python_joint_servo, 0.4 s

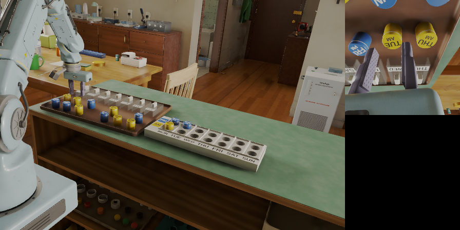R joints -30 47 -1 85 -13 55 0, 574 290 65, 0 0 -100, -23 97 0, 37. Torso joints 487. Base. Camera -247 -546 469, 83 39 -39, 45 -89 8
arm.servo_j([-0.529, 0.821, -0.026, 1.489, -0.229, 0.965, 0.002])
arm.gripper.move(0.037)
torso.move(0.487)
base.move(0.000, 0.000, 0.000)

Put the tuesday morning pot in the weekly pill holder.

arm.servo_j([-0.530, 0.824, -0.024, 1.487, -0.230, 0.963, -0.003])
